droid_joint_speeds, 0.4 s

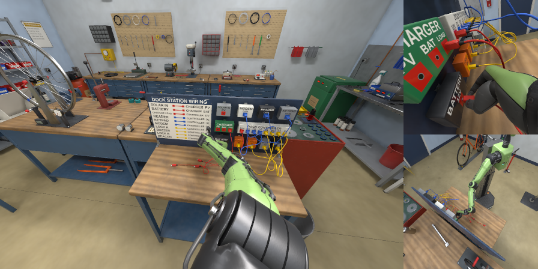R joints 16 54 52 -82 161, 341 -768 96, 29 -67 -68, -95 -27 -15, 0, tips 13 37 123, 16 59 125, 6 45 63, -10 43 56. Torso joints 810. Base. Head -60 36. Camera 92 -71 703, 41 -71 -58, -86 -50 0

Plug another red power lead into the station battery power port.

[0.04, 0.00, -0.05, 0.03, 0.01, 1.00, -0.007, 0.001, -0.001, 0.000, 0.000, 0.000, 0.000, 0.000, 0.000, 0.000, 0.000, 0.000, 0.000, 0.000, 0.000, 0.000, 0.00, 0.00]
